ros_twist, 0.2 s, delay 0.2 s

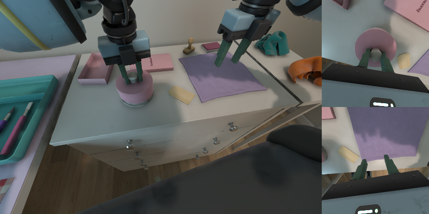R 470 -311 934, 1 1 -100, -1 -100 -1, 50. L 522 -29 896, 0 -1 -100, 0 -100 1, 30. Base. Head -18 55. Camera 228 -22 1143, 55 -18 -82, -31 -95 0

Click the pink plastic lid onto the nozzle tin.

right_twist: {linear: {x: 0.000, y: 0.000, z: 0.000}, angular: {x: 0.00, y: 0.00, z: 0.00}}
right_gripper: {position: 0.050}
left_twist: {linear: {x: 0.000, y: 0.000, z: -0.023}, angular: {x: 0.00, y: 0.00, z: 0.00}}
left_gripper: {position: 0.000}
cmd_vel: {linear: {x: 0.000, y: 0.000}, angular: {z: 0.00}}
head: {pan: 0.00, tilt: 0.00}
